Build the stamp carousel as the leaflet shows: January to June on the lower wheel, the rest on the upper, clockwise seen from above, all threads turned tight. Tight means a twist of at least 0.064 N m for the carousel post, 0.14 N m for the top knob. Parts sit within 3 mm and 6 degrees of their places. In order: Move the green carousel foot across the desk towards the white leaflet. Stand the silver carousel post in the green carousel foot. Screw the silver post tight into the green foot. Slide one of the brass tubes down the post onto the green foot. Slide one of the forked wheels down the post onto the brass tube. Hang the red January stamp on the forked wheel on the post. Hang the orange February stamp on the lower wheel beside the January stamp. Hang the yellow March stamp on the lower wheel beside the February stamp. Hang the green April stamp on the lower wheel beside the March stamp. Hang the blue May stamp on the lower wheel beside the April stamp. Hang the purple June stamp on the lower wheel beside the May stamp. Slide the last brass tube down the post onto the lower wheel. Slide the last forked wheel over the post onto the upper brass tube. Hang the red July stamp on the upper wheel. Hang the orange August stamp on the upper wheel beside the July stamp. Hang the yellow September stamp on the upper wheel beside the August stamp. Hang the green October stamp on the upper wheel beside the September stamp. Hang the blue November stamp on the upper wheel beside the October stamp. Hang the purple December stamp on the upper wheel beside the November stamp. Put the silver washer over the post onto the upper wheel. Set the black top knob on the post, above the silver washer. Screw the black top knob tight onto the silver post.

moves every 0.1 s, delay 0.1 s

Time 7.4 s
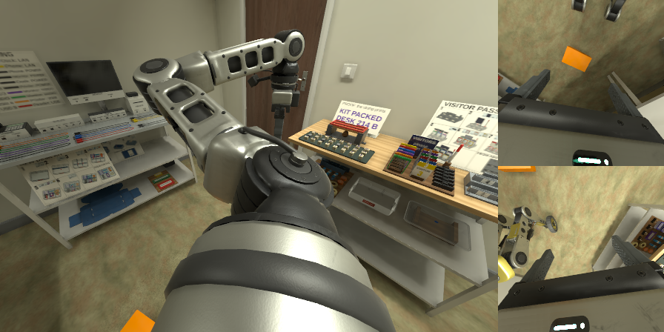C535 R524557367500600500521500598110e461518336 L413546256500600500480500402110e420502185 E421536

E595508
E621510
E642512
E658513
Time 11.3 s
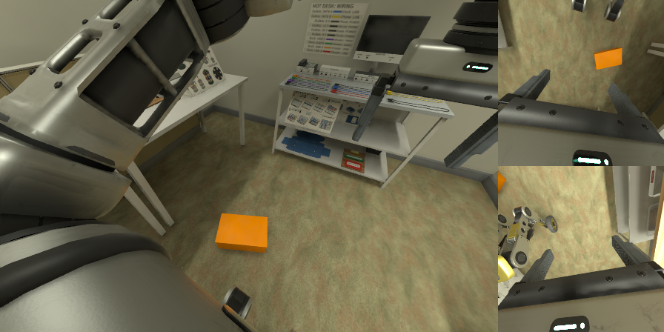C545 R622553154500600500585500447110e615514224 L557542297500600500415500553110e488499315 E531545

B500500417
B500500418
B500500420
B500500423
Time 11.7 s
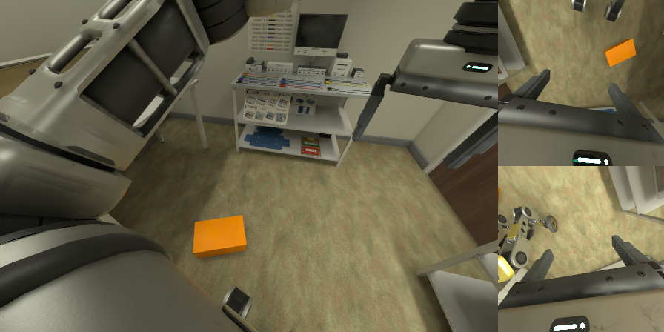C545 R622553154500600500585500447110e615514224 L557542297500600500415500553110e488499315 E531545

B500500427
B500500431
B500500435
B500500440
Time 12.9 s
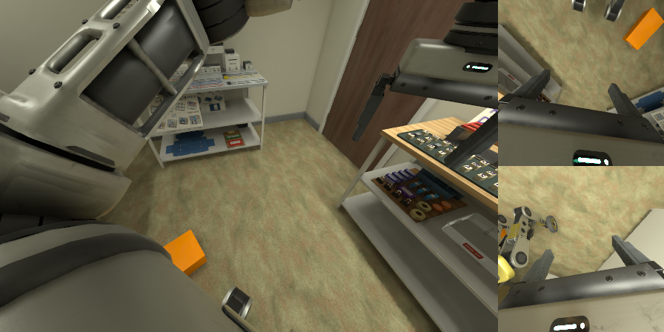C544 R622553155500600500585500447110e615514225 L557542297500600500415500553110e488499315 E531545

B502500500
B506500505
B511500509
B517500514
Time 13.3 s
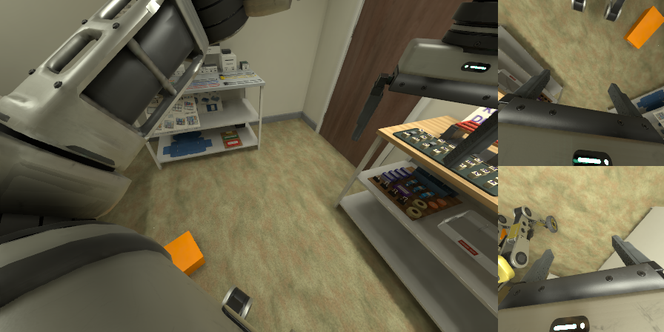C544 R622553155500600500585500447110e615514225 L557542297500600500415500553110e488499315 E531545

B524500519
B530501523
B535501527
R500500501 B539501531
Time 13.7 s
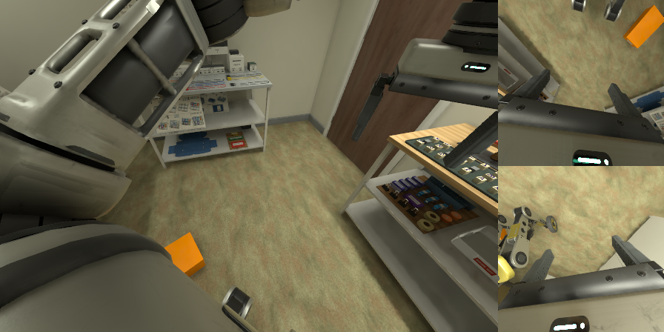C544 R622553155500600500585500447110e615514225 L557542297500600500415500553110e488499315 E531545

B544501535
L500500501 B549502539
B554502543
B558503546
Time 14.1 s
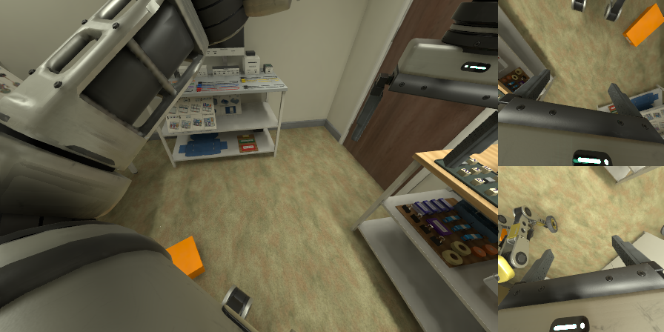C544 R622553155500600500585500447110e615514225 L557542297500600500415500553110e488499315 E531545

R501500501 B561503549
B564503551
B566503553
B569504555
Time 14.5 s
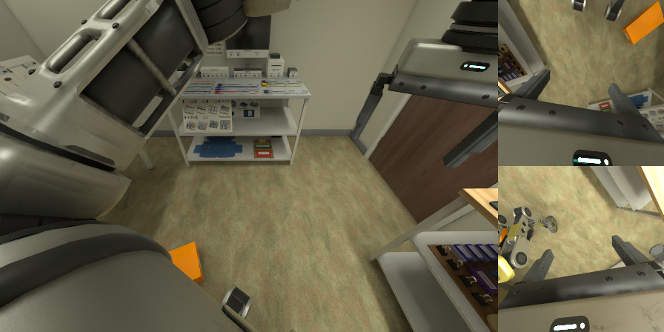C544 R623553155500600500585500447110e615515225 L557542297500600500415500553110e488499315 E531545

B571504557
R499499501 B573504558
B573504559
L499500500 B574504559
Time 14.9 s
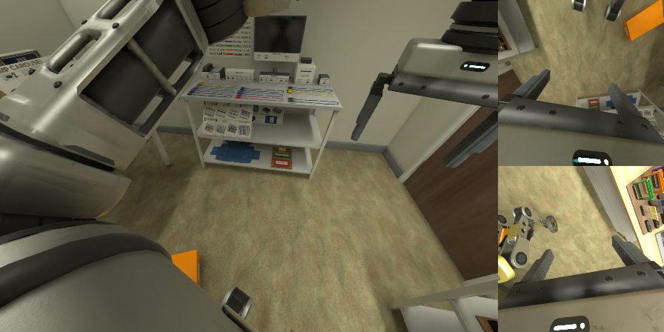C544 R623553155500600500585500447110e615515225 L557542297500600500415500553110e488499315 E531545

B574504559
B573504559
B572504558
B571503557
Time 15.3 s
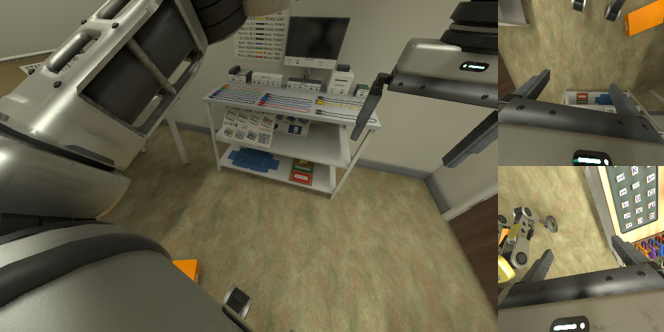C545 R622553155500600500585500447110e615515225 L557542297500600500415500553110e487499315 E531545

B570503555
B567503553
B564503551
B561503549
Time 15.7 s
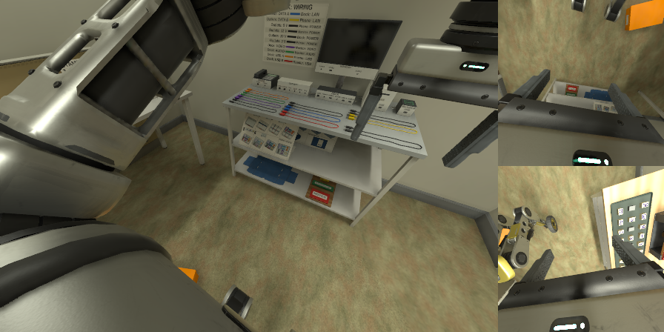C545 R622553155500600500585500447110e615515225 L557542297500600500415500553110e487499315 E531545

B558503546
B554502543
B549502540
L500500499 B545502536
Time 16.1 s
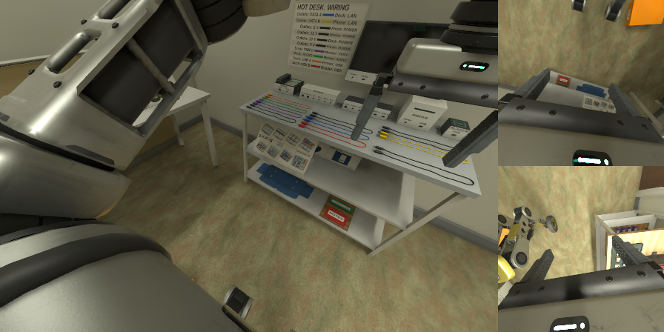C545 R622553155500600500585500447110e615514225 L557542297500600500415500553110e488499315 E531545

B540501532
R500500499 B535500528
B529500524
B524501519
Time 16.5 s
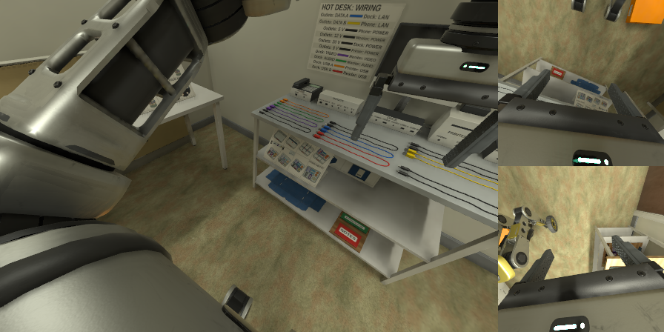C545 R622553155500600500585500447110e615514225 L557542297500600500415500553110e488499315 E531545

B518501514
R499500499 B513500510
B507500506
B503500503
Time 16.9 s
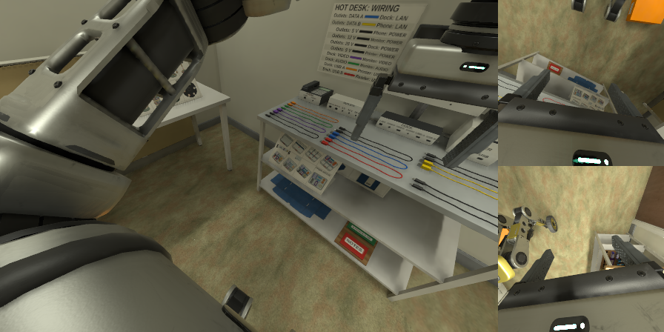C545 R622553155500600500585500447110e615514225 L557542297500600500415500553110e488499315 E531545

L500499499 B504500506
B509500512
L501501501 B515500520
B520500527
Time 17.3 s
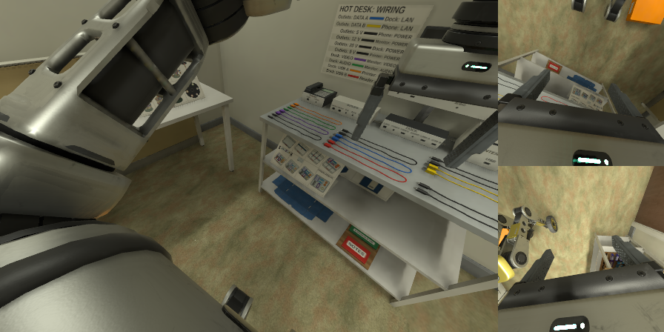C544 R622553155500600500585500447110e615514225 L557542297500600500415500553110e488499316 E531545

B525501533
R500500501 L500500501 B529501539
B534501545
B538502551
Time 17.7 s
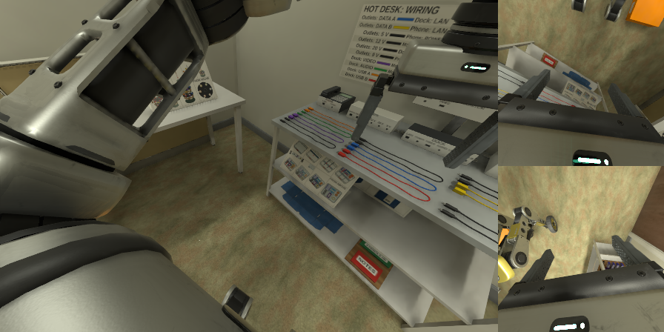C544 R622553155500600500585500447110e615514225 L557542297500600500415500553110e488499315 E531545

R501500501 B541502556
L499500501 B545503561
R500499501 B548503566
B552503570
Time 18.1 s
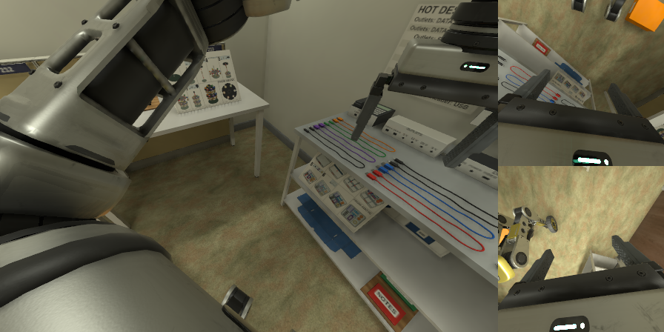C544 R623554155500600500585500447110e616515231 L557542297500600500415500553110e487499318 E531545

B554503574
B557504577
B558505580
L499500501 B560505582
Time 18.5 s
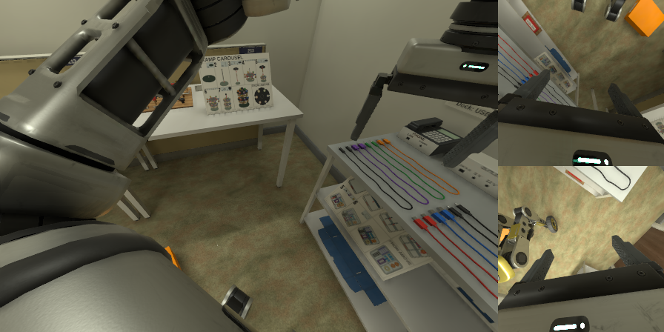C544 R622553155500600500585500447110e615515226 L557542297500600500415500553110e488499316 E531545

B561505583
R500500500 B562505584
B562505585
B562505585
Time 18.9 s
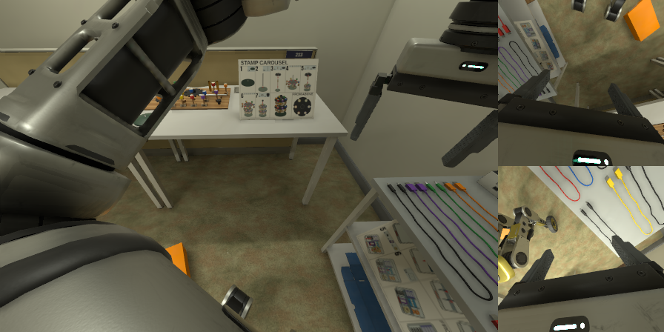C544 R622553155500600500585500447110e615515225 L557542297500600500415500553110e487499315 E531545

B562504584
B561504583
B560504581
B558505579
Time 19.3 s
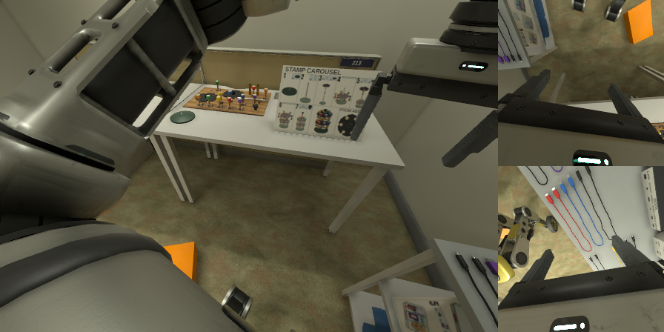C545 R623553155500600500585500447110e615515225 L557542297500600500415500553110e487499315 E531545

B556504576
B554504573
B551503570
B548503565
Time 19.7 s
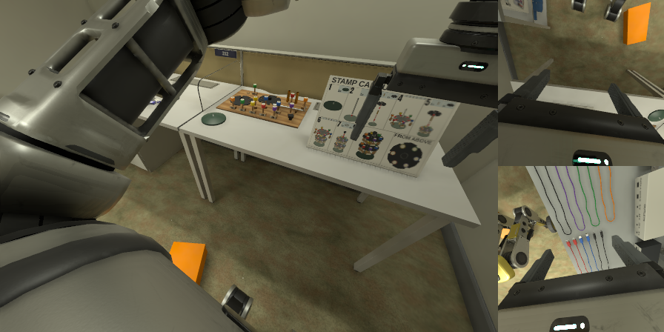C545 R623553155500600500585500447110e615515225 L557542297500600500415500553110e488499315 E531545

B544502560
L500500499 B540502555
B536502550
B533501544
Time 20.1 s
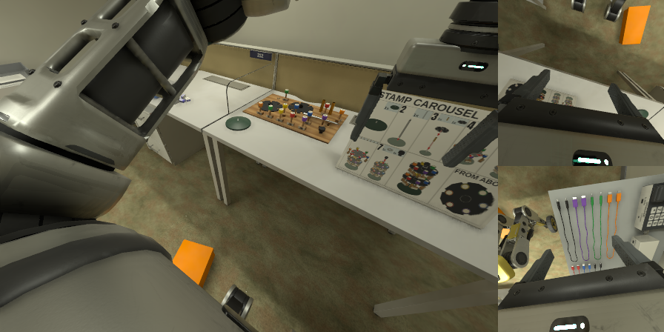C545 R623553155500600500585500447110e615515225 L557542297500600500415500553110e488499315 E531545

R499500499 B528501538
B523501532
B519500526
B514500519
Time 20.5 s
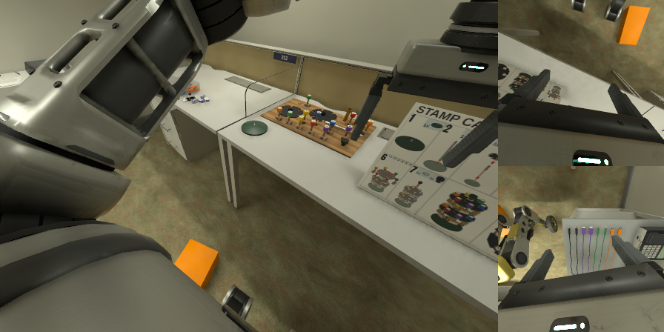C545 R622553155500600500585500447110e615515225 L557542297500600500415500553110e488499315 E531545

R500500499 L501500499 B509500511
B503500505
hold
hold
